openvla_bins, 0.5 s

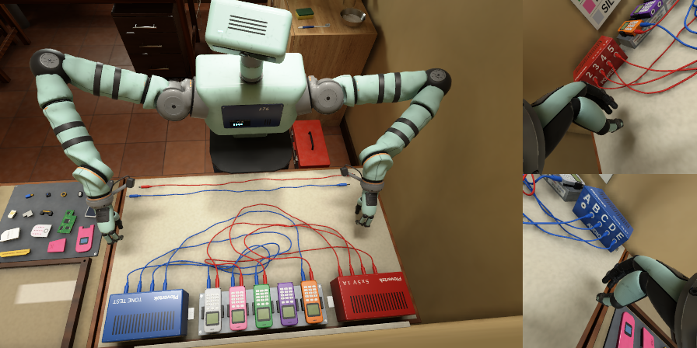R -425 173 836, -3 51 86, 8 86 -50, 18, tips 13 24 105, 20 54 105, 6 55 105. L 311 135 891, -4 51 86, -8 -86 51, 18, tips 13 -24 104, 20 -55 105, 5 -55 105. Base. Camera 892, 4 -51 -86

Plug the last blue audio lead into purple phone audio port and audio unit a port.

128 128 128 128 128 128 58 128 128 128 128 128 128 128 128 128 128 128 128 128 128 128 59 128 128 128 128 128 128 128 128 128 80 128 128
